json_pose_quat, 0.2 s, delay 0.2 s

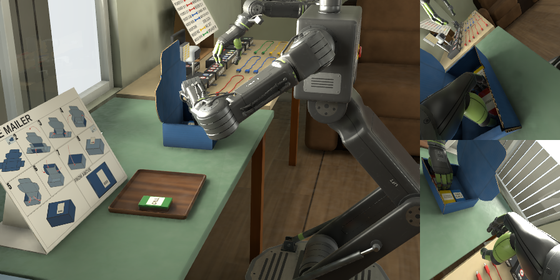R 414 -310 185, -1 -1 -100, 82 57 -1, 40, tips 15 19 124, 21 74 125, 4 74 125, -12 75 122, -28 77 109. L 397 47 20, 1 0 -100, -8 100 0, 75, tips 15 -2 125, 21 -91 126, 4 -91 125, -12 -92 121, -27 -89 109. Base. Camera -142 1770 727, 27 -89 -37, -96 -29 -1
{"right": {"position": [0.414, -0.310, 0.185], "rotation": [0.001, -0.464, -0.886, 0.007], "gripper": 0.040, "thumb": [0.015, 0.019, 0.124], "index": [0.021, 0.074, 0.125], "middle": [0.004, 0.074, 0.125], "ring": [-0.012, 0.075, 0.122], "little": [-0.028, 0.077, 0.109]}, "left": {"position": [0.397, 0.047, 0.020], "rotation": [0.003, -0.040, 0.999, 0.000], "gripper": 0.075, "thumb": [0.015, -0.002, 0.125], "index": [0.021, -0.091, 0.126], "middle": [0.004, -0.091, 0.125], "ring": [-0.012, -0.092, 0.121], "little": [-0.027, -0.089, 0.109]}, "base": [0.000, 0.000, 0.000]}

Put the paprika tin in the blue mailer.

{"right": {"position": [0.415, -0.310, 0.185], "index": [0.021, 0.075, 0.125], "middle": [0.003, 0.075, 0.125]}, "left": {"position": [0.397, 0.048, 0.019], "rotation": [0.001, -0.040, 0.999, 0.003], "gripper": 0.083, "thumb": [0.015, 0.004, 0.125], "index": [0.021, -0.096, 0.126], "middle": [0.004, -0.096, 0.125], "ring": [-0.012, -0.096, 0.121], "little": [-0.027, -0.094, 0.108]}}
